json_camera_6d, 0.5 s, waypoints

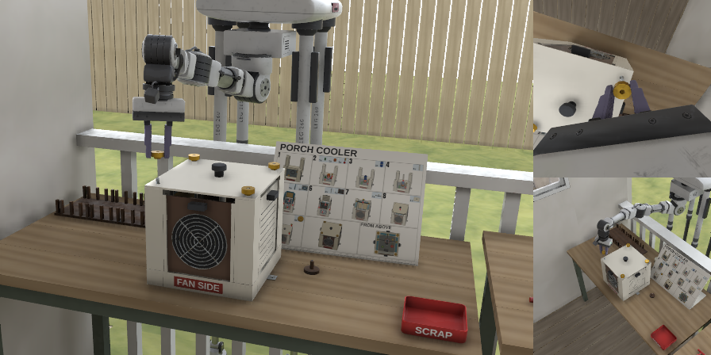R -243 -56 1344, -6 98 20, -97 -1 -24, 29. Base. Camera 658, 3 -96 -29
{"arm": {"position": [-0.243, -0.056, 1.344], "rotation": [0.230, 0.212, -0.950, -0.971, -0.006, -0.237], "gripper": 0.029}, "base": [0.000, 0.000, 0.000]}

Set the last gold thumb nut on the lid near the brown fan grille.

{"arm": {"position": [-0.246, -0.042, 1.347], "rotation": [0.245, 0.211, -0.946, -0.968, -0.007, -0.252], "gripper": 0.023}, "base": [0.000, 0.000, 0.000]}
